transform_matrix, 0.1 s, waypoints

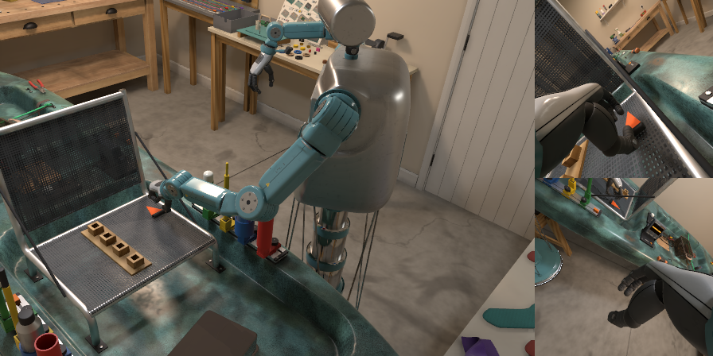R 363 -459 249, -24 -20 -95, 73 61 -31, 43, tips 15 18 125, 24 76 126, 6 76 125. L 568 144 36, 17 -12 -98, -85 49 -20, 14, tips 17 -26 106, 17 -68 108, 6 -43 75. Base. Camera -17 1386 1066, 15 -82 -55, -97 -22 6
right matrix: -0.643 0.728 -0.239 0.363 0.766 0.610 -0.203 -0.459 -0.002 -0.313 -0.950 0.249; gripper: 0.043; thumb: 0.015 0.018 0.125; index: 0.024 0.076 0.126; middle: 0.006 0.076 0.125
left matrix: -0.507 -0.846 0.166 0.568 -0.862 0.492 -0.121 0.144 0.020 -0.205 -0.979 0.036; gripper: 0.014; thumb: 0.017 -0.026 0.106; index: 0.017 -0.068 0.108; middle: 0.006 -0.043 0.075
base: 0.000 0.000 0.000

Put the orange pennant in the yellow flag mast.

right middle: 0.006 0.076 0.126
left matrix: -0.502 -0.849 0.166 0.568 -0.865 0.488 -0.119 0.144 0.020 -0.203 -0.979 0.034; thumb: 0.017 -0.027 0.105
